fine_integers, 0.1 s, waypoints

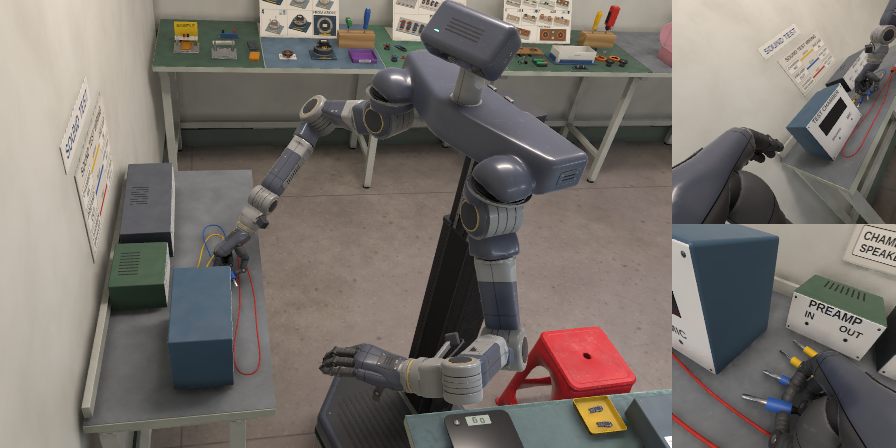R 482 -266 24, 5 42 -91, 99 -12 0, 2, tips 18 34 106, 19 58 108, 6 44 65, -9 41 58, -21 40 53. L 420 311 256, 27 -34 -90, -56 71 -44, 96, tips 15 12 123, 21 -106 124, 4 -106 125, -13 -107 122, -28 -104 102. Base. Camera 839 897 1198, -39 -68 -62, -89 44 9
48247,-26610,2370,-21115,-18655,-4669,183,1762,3408,10583,1860,5821,10775,637,4360,6510,-948,4064,5774,-2123,3993,5256,42048,31078,25616,-9603,27641,-6343,9600,1504,1197,12309,2111,-10564,12424,399,-10618,12530,-1256,-10691,12154,-2815,-10436,10223,0,0,0

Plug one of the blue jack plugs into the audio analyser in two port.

48304,-26528,2906,-21086,-18696,-4753,0,1771,3745,10385,1938,5382,10543,636,4458,6398,-1048,4164,5674,-2094,4013,5239,42083,31124,25537,-9719,27650,-6364,9600,1501,1196,12309,2111,-10563,12425,399,-10616,12531,-1257,-10690,12154,-2816,-10435,10223,19,38,7
